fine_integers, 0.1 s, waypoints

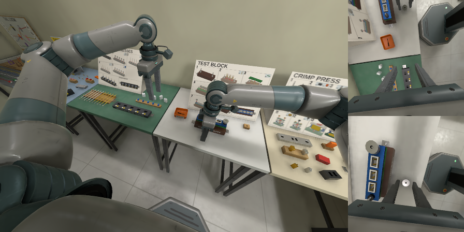R 506 3 814, -1 -1 -100, -100 -4 1, 45. L 545 281 978, 0 0 -100, -100 1 0, 63. Camera 131 29 1318, 65 24 -73, 35 -94 0
50575,343,81424,22629,-21652,19,4490,54481,28087,97822,22047,-22345,-23,6262

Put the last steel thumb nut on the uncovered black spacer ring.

50595,388,79858,22588,-21767,16,4489,54444,28069,97875,22086,-22376,-87,6262
